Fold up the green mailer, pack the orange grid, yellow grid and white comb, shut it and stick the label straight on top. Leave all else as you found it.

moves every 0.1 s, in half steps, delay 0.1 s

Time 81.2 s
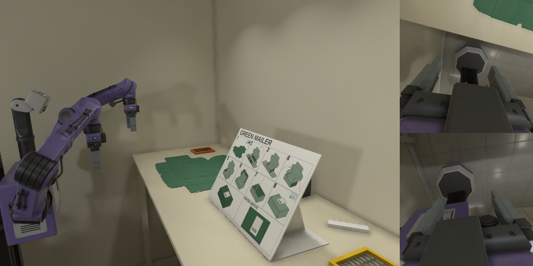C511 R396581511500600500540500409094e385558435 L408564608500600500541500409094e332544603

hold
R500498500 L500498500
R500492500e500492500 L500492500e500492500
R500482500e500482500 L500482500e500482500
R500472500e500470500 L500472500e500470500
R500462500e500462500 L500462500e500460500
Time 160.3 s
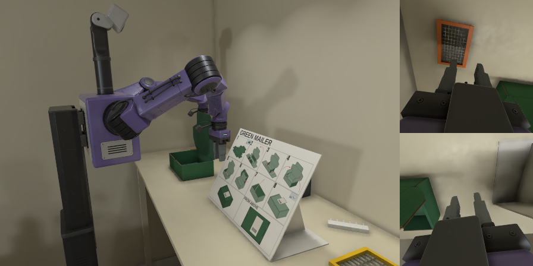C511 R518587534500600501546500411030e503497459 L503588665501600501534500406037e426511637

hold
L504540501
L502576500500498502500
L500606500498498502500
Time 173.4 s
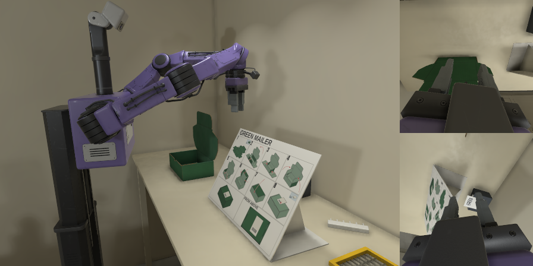C511 R538535527500600500562500579036e486501464 L541535584500600500511500401050e458484600

B500500421
B500500418
L500498498 B500500417
R498498498 B500500416
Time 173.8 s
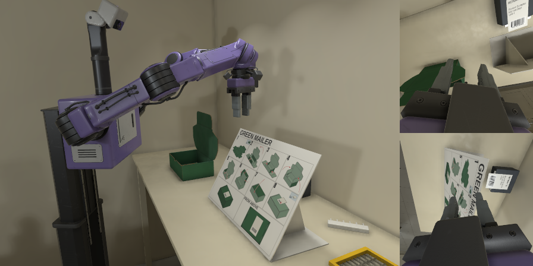C511 R536535493500600500578500562036e471501444 L552535548500600500488500401050e476484583

B500500415
B500500414
B500500415
B500500416
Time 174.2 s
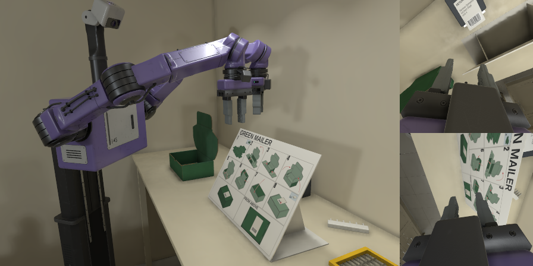C511 R525535459500600500592500540036e450501428 L554535507500600500463500407050e489484560

R498500500 B500500418
B500500420
B500500423
B500500426
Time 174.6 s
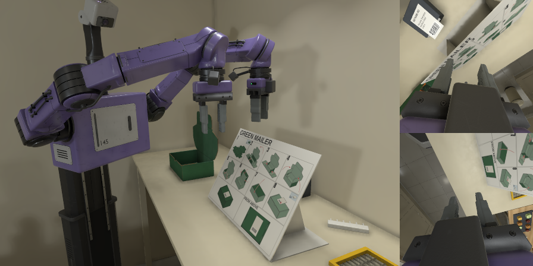C511 R506535429500600500599500517036e426501417 L547535469500600500441501419050e497484536

B500500430
B500500435
L500500502 B500500440
B500500444
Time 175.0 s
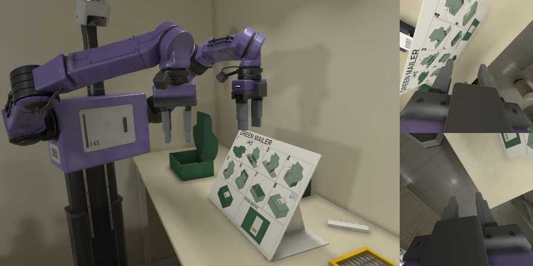C511 R485535407500600500600500495036e404501413 L533535438500600500425501433050e498484514

L501500504 B500500450
R502500502 B500500456
B500500462
B500500468
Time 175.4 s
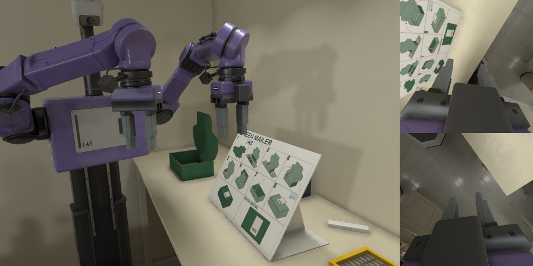C511 R467535395500600500598500480036e387501413 L519535418501600500416501446050e497484499

L502500502 B500500475
R502498502 B500500482
R503498504 L503500504 B500500489
B501500495
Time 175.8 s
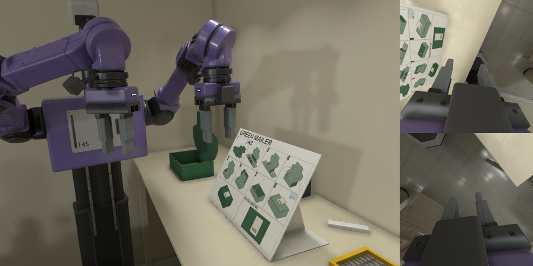C511 R457535390500600500596500472036e379501414 L511535409501600500412501452050e495484491

B507500499
B519500501
B532500501
B543500500
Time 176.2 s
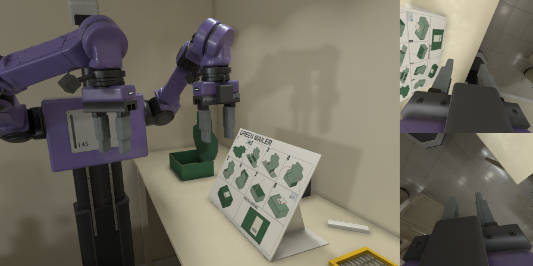C511 R457534388500600499596500472036e380501411 L511534407501600500412500453050e496483488

B552500500
B557500500
B558500500
B556500500
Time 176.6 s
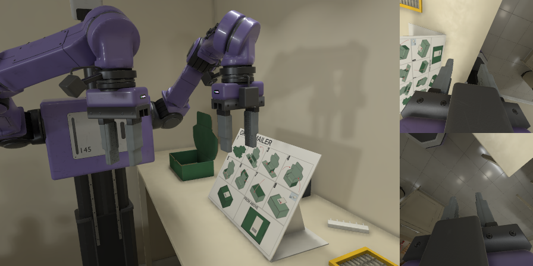C511 R468535368500600500596500471036e390501393 L522535386500600500412500453050e506483469

B550500501
B541500501
B529500500
B516500500
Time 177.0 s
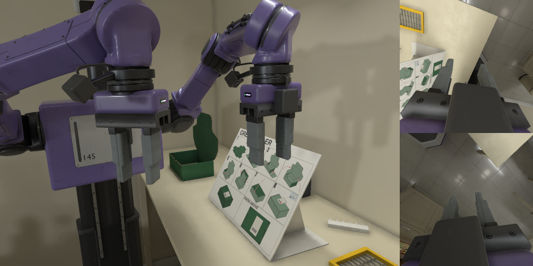C511 R478536348500600500596501472036e400501374 L532536367500600501412500453050e516483450

B506500503
B504500510
R497496507 B508500522
L506502499 B513500535
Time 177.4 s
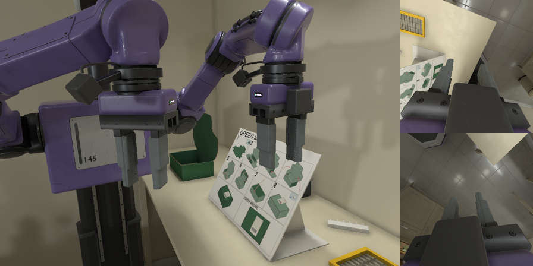C511 R481535346500600500596500473036e404501369 L535535365501600500412501452050e519483447

R511506494 L511506494 B518501546
L511506496 B522501555
B525501563
R501498506 L501498506 B527502569
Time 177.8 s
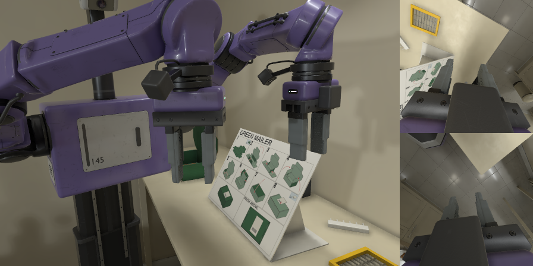C511 R502536348500600500599500485036e422501362 L553535374500600500419501441050e526483454

B529502575
L501500504 B531502577
B532502577
B531502577
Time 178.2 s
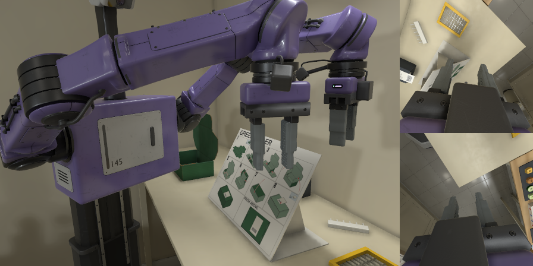C511 R534535359500600500600500507036e453501355 L578535396500600500434501425050e534483467

B529502575
B528502571
B526502564
B522501555
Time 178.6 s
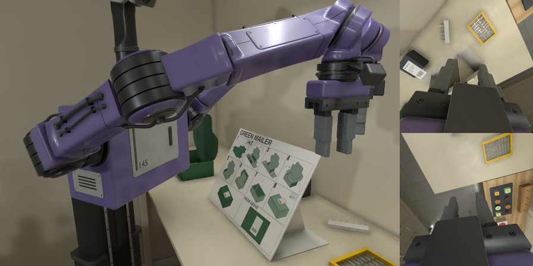C511 R565536377500600500596500529036e486501355 L599535422500600500452500412050e540483483

B518501545
B514501535
R495498497 L495496497 B510501525
R495498497 L495496497 B505500512
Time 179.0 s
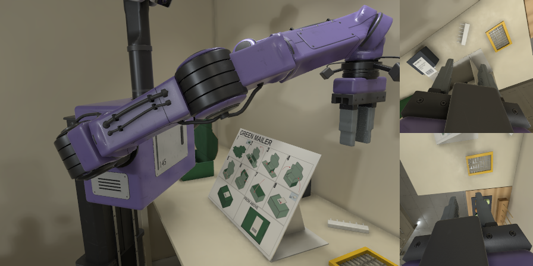C511 R581536392499600500590501543036e507501359 L609536442500600500466500406050e542483493

L495498495
R495498495
L497498496
hold
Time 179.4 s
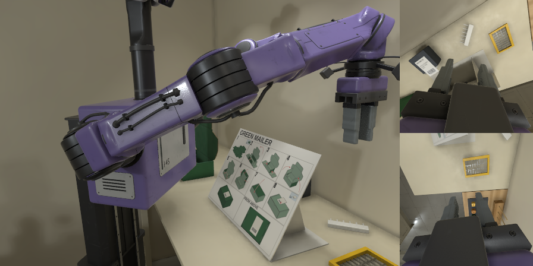C511 R583535394500600500589500545036e510501359 L610535444500600500468500405050e542483494

hold
hold
hold
hold
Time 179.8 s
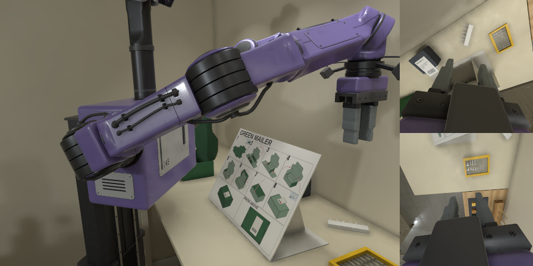C511 R583535394500600500589500545036e510501359 L610535444500600500468500405050e542483494

R498506498 L498506498
R500542498 L498540498500502500500
R500582498500502500500 L498582498
R500614498e504552458 L498612498500504500500
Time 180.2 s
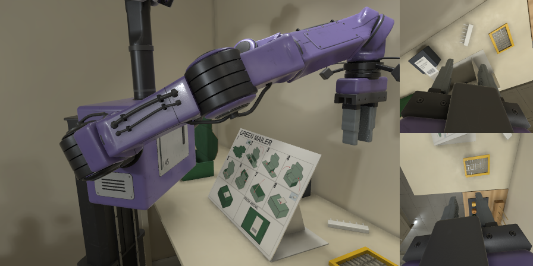C511 R583537394500600500589500545036e510501358 L610537444500600500467500405050e543484494

R499624496500502500500e504558460 L497624496500504500500
R497626496500502500500e505562464 L497624496500506500500
R497626496500504500500e505560473 L495626497
R496626499e504560477 L493624497498506500500
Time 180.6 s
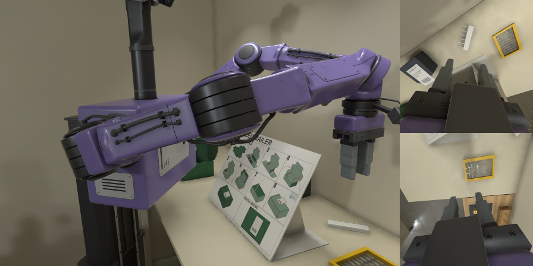C511 R583557393500600500590501544036e510511352 L610557443500600501465501406050e545487496

R498626498e502560481 L493624497
R498626498502502500500e503560485 L495624497498504500500
R497628496e504562489 L495624497500504498500
R497628496502504498500e505564493 L495626497500504498500
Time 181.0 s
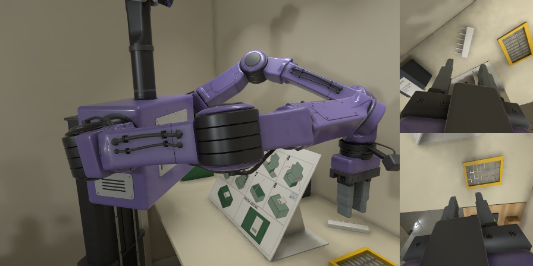C511 R582579393499600500591501542036e511521349 L609578443499600500463500407050e550494495

R497620496e503562495 L493618497500506498500
R498584498500502498500 L495584497
R498542498
R498512500
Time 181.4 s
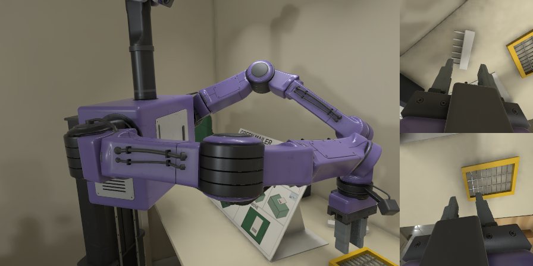C511 R582599392500600500591500541036e512531348 L608598442500600500460500408050e554502492

hold
hold
hold
hold
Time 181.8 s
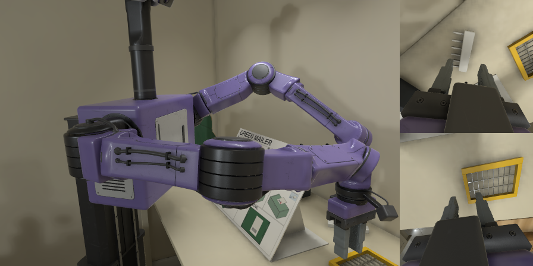C511 R582600392500600500591500541036e512532348 L608599442500600500460500409050e554502492

hold
R498498500 L502500502
hold
R498498500
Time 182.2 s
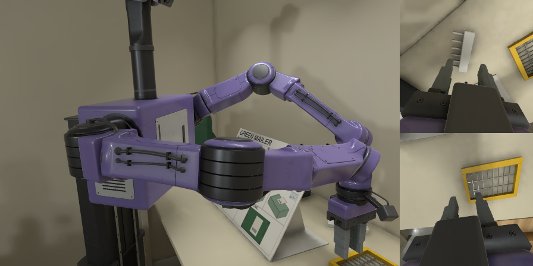C511 R582600392500600500591500541036e512532348 L608599442500600500460500408050e554502492

hold
hold
R500532502500502500500 L500532500
R501562504 L498564500500498500500
R499582506500504500500 L498582500
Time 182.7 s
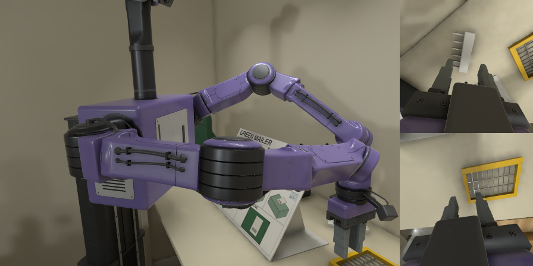C511 R582601392500600500592500540036e512532348 L608600442500600500460500408050e555503492

R501578504e505542513 L500578502e515546491
R501554504 L500552500
R498530502500500500500 L498528500
hold
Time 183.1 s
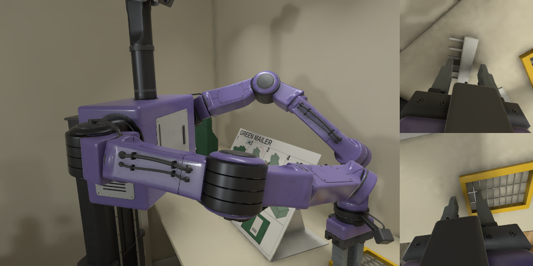C511 R582614393500600500592500539036e513538350 L608613443500600500460500408050e557511490

hold
L500500500
R500500500500500500495 L502502500500500500495
hold
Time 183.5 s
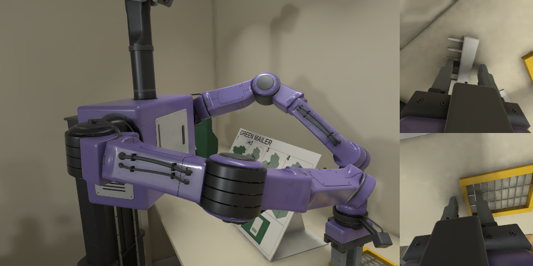C511 R582615393500600500592500539036e513539350 L608614443500600500460500408050e557511489

R500500500500500500495 L500500500500500500495
L498498500500500500495
R500500500500500500495 L498498500500500500495
L500500500500500500495
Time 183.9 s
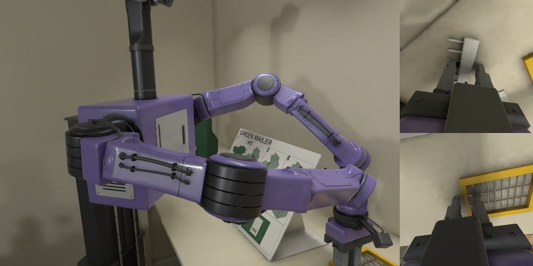C511 R582615393500600500592500539026e513539350 L608615443500600500460500408040e557512489

R500500500500500500495 L500500500500500500495
L500500500500500500495
R500500500500500500495 L500500500500500500495
L500500500500500500495
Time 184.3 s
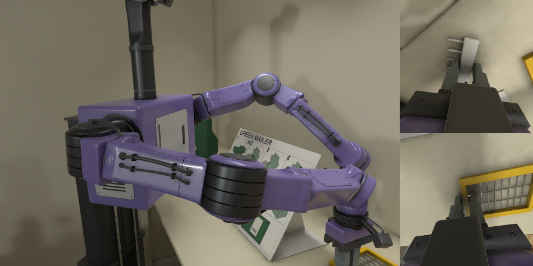C511 R582615393500600500592500539016e513539350 L608615443500600500460500408030e557511489

R500500500500500500497 L500500500500500500495
L500500500500500500495
R500500500500500500497
L500500500500500500495
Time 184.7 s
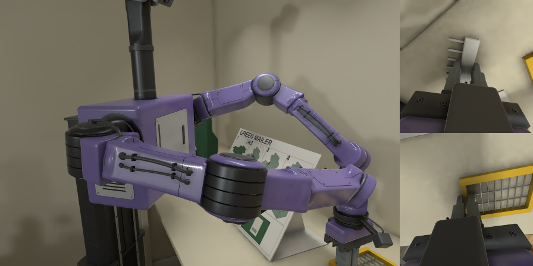C511 R582615393500600500592500539009e513539350 L608615443500600500460500408024e557512489

R500494500 L500494500500500500495
R500462500 L500466500500500500504
R500424500500502500500 L500434500
R500394500500514500500e497446484 L498406500
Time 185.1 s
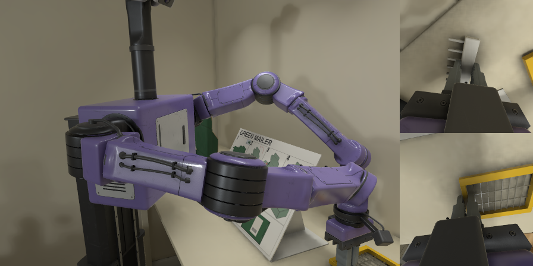C511 R582612393500600500592500539008e513538350 L608612443500600500461500408023e557511490

R496384501500526500500e494440489 L496392501
R498380500500538500500e492436491 L498384500
R500380500500544500500e493432497 L500382500
R500380500500546500500e492430502 L500380500
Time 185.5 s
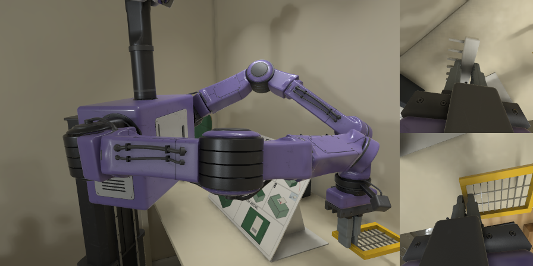C511 R582593393500600500597500524008e512528348 L608594443501600500461500408023e554501493

R500380500500546500500e491430506 L500380500
R498380500500548500500e490430510 L498378500
R498380500500548502500e489428516 L498378500
R498380500500548502500e490432520 L500380500
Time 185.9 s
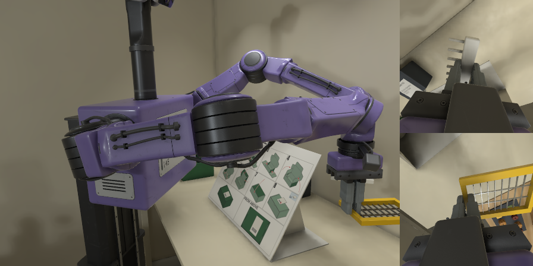C511 R582573393500600500600500496008e510516349 L608573443500600500461500408023e549492496

R500380500500546500500e488434523 L500380500
R500380500500546500500e487436527 L500382500
R500382500500546500500e488438533 L500380500
R498382500500548500500e487440537 L500380500
